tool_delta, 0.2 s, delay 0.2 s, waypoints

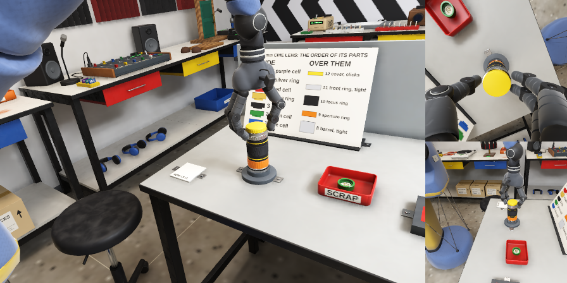R 80 318 732, 0 100 0, -95 -1 -32, 60, tips 0 -42 176, 15 41 178, -15 41 178. Camera 468, -5 43 90, 99 12 0

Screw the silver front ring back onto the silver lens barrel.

R500500500500500411501t500500500i500500500m500499500
